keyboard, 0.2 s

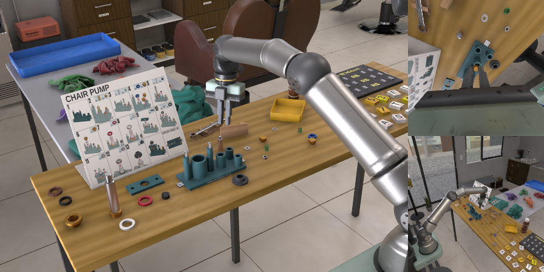R 20 710 1296, -8 98 -16, 91 0 -42, 12. Base. Camera 861, -3 51 86, 100 6 0

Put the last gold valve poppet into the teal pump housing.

> d2 f4 s2 q4 x12
